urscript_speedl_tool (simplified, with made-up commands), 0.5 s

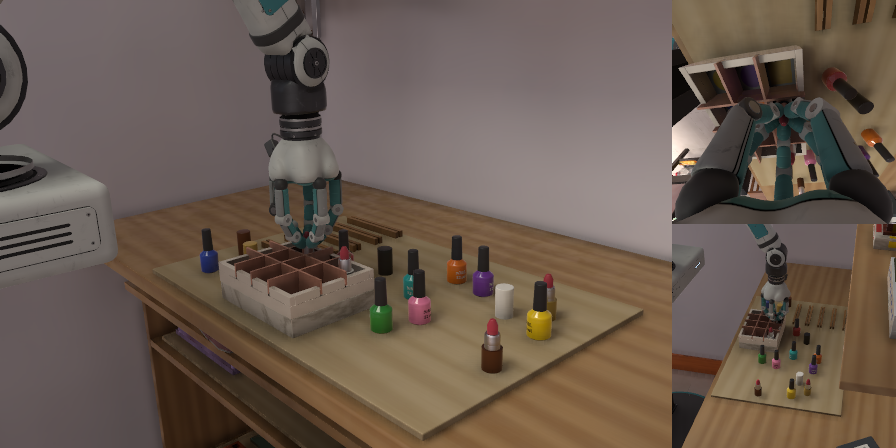R -57 316 953, 0 100 0, 92 0 -40, 9, tips 0 -13 146, 13 -4 145, 8 10 146, -8 10 145, -12 -4 146. Base. Camera 1270, -1 30 95, 100 5 0

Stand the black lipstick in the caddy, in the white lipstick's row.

speedl(in_tool([-0.001, 0.000, 0.004, 0.00, 0.00, 0.00]), a=5)
rq_move(235)
set_thumb([0.000, -0.007, 0.002])
set_index([0.009, -0.003, 0.004])
set_middle([0.008, 0.013, 0.006])
set_ring([-0.004, 0.007, 0.004])
set_little([-0.011, -0.004, 0.004])
set_base([0.000, 0.000, 0.000])
